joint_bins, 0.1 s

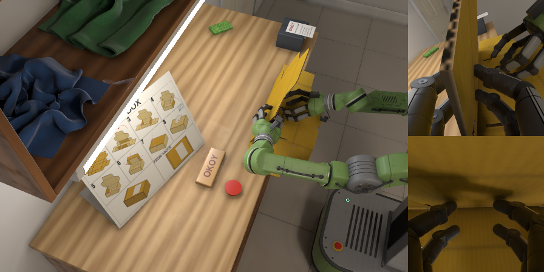R joints -32 -31 44 92 -17 -61 -36, 547 -33 891, 88 4 -47, -4 100 0, 44, tips 18 -31 147, 18 29 146, -18 30 147, -18 -30 147. L joints 15 13 33 53 121 -124 26, 586 87 965, 13 -96 -24, -91 -2 -40, 0, tips 19 2 143, 18 -10 144, -18 -8 146, -18 4 145. Torso joints 678. Base. Camera 472 966 1999, 22 -55 -81, -92 -38 0

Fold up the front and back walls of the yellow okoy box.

128 128 128 128 128 128 128 90 128 128 128 128 128 128 128 128 128 128 128 128 129 122 128 135 129 126 113 0 128 128 128 128 128 128 128 128 128 128 128 128 128 128 128 128
